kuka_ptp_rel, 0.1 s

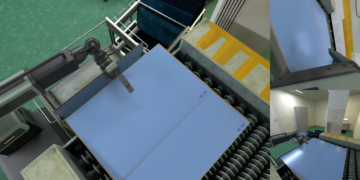R joints -84 158 -62 -85 -3, 348 675 885, 88 0 -47, 47 0 88, 110. Torso joints 505. Camera 663 463 1737, -31 26 -91, 68 73 -2

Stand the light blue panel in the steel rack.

PTP_REL {A1 -0.45, A2 0.0, A3 -2.96, A4 -0.33, A5 0.39}
GRIP(72.0)
